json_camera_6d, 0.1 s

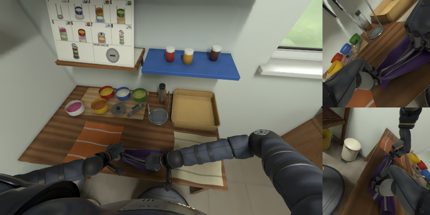R -42 327 677, 1 61 79, -98 -15 12, 0, tips 15 42 125, 21 56 127, 3 52 126, -13 47 122, -28 49 110. L -218 268 697, 0 61 79, -32 75 -58, 0, tips 15 -37 125, 22 -51 126, 4 -49 125, -12 -47 122, -27 -49 109. Base. Head 8 52. Camera 751, 0 -62 -79
{"right": {"position": [-0.042, 0.327, 0.677], "rotation": [-0.189, 0.776, -0.601, -0.982, -0.146, 0.121], "gripper": 0.000, "thumb": [0.015, 0.042, 0.125], "index": [0.021, 0.056, 0.127], "middle": [0.003, 0.052, 0.126], "ring": [-0.013, 0.047, 0.122], "little": [-0.028, 0.049, 0.110]}, "left": {"position": [-0.218, 0.268, 0.697], "rotation": [0.948, 0.252, -0.192, -0.317, 0.748, -0.583], "gripper": 0.000, "thumb": [0.015, -0.037, 0.125], "index": [0.022, -0.051, 0.126], "middle": [0.004, -0.049, 0.125], "ring": [-0.012, -0.047, 0.122], "little": [-0.027, -0.049, 0.109]}, "base": [0.000, 0.000, 0.000], "head": [0.140, 0.908]}

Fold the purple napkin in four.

{"right": {"position": [-0.039, 0.330, 0.680], "rotation": [-0.190, 0.776, -0.602, -0.982, -0.140, 0.129], "gripper": 0.000, "thumb": [0.016, 0.058, 0.119], "index": [0.020, 0.045, 0.123], "middle": [0.004, 0.046, 0.123], "ring": [-0.013, 0.047, 0.122], "little": [-0.028, 0.050, 0.110]}, "left": {"position": [-0.219, 0.267, 0.697], "rotation": [0.948, 0.253, -0.191, -0.317, 0.748, -0.584], "gripper": 0.000, "thumb": [0.016, -0.056, 0.119], "index": [0.020, -0.041, 0.122], "middle": [0.004, -0.045, 0.123], "ring": [-0.012, -0.047, 0.122], "little": [-0.028, -0.050, 0.109]}, "base": [0.000, 0.000, 0.000], "head": [0.142, 0.908]}
